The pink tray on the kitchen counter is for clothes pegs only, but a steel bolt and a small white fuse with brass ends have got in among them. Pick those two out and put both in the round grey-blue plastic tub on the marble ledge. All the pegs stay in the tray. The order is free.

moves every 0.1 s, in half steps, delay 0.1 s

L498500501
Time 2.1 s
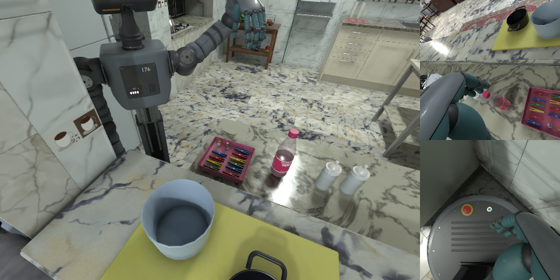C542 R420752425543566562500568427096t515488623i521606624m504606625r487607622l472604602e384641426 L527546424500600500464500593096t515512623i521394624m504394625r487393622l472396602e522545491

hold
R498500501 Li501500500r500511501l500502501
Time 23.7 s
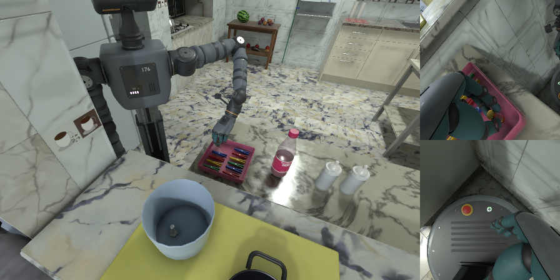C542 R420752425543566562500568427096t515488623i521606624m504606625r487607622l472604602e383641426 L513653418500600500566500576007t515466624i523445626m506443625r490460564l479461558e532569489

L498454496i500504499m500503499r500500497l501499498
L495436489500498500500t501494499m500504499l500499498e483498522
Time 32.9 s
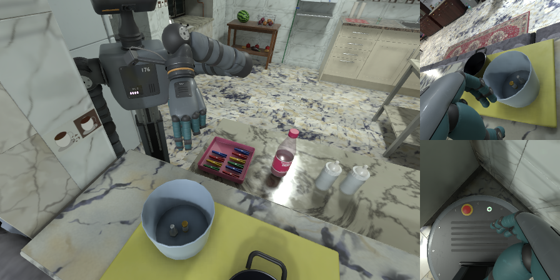C542 R419752425543566562500568427096t515488623i521606624m504606625r487607622l472604602e383641427 L485579340503600496480504598038t515480625i524427626m507427626r490460566l479461560e525560407

hold
hold
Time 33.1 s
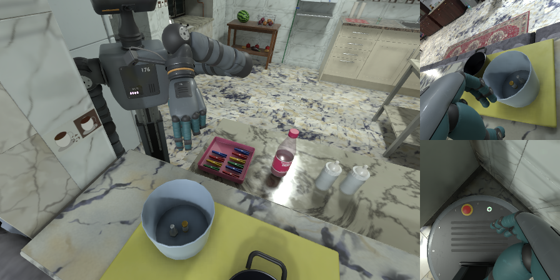C542 R419752425543566562500568427096t515488623i521606624m504606625r487607622l472604602e383641427 L485579340503600496480504598038t515480625i524427626m507427626r490460566l479461560e525560407

hold
hold
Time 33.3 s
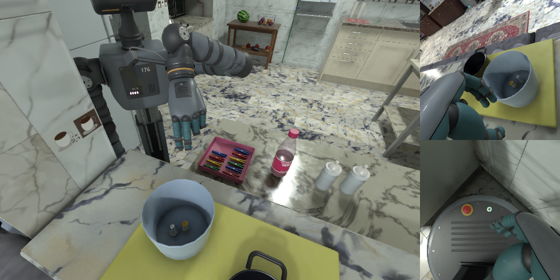C542 R419752425543566562500568427096t515488623i521606624m504606625r487607622l472604602e383641427 L485579340503600496480504598038t515480625i524427626m507427626r490460566l479461560e525560407

hold
hold
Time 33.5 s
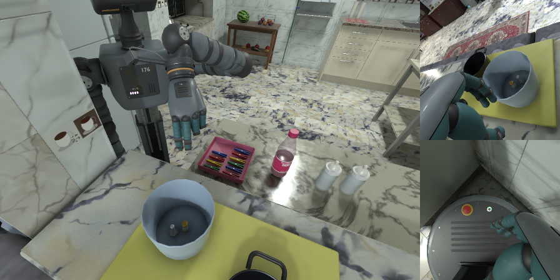C542 R419752425543566562500568427096t515488623i521606624m504606625r487607622l472604602e383641427 L485579340503600496480504598038t515480625i524427626m507427626r490460566l479461560e525560407

hold
hold
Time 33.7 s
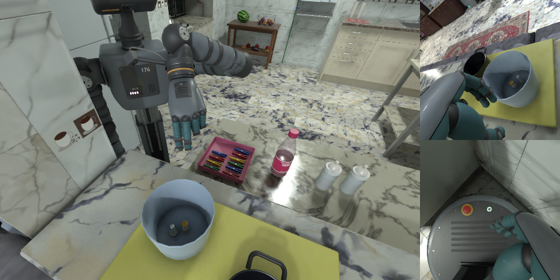C542 R419752425543566562500568427096t515488623i521606624m504606625r487607622l472604602e383641427 L485580340503600496480504598038t515480625i524427626m507427626r490460566l479461560e525560407

hold
hold
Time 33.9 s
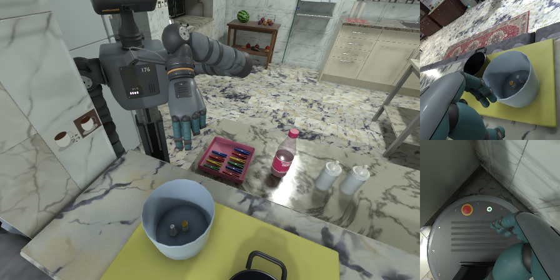C542 R419752425543566562500568427096t515488623i521606624m504606625r487607622l472604602e383641427 L485580340503600496480504598038t515480625i524427626m507427626r490460566l479461560e525560407

hold
hold
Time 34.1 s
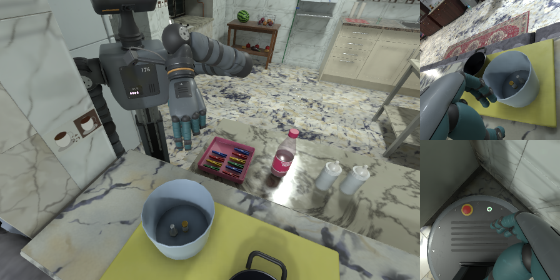C542 R419752425543566562500568427096t515488623i521606624m504606625r487607622l472604602e383641427 L485580340503600496480504598038t515480625i524427626m507427626r490460566l479461560e525560407

done
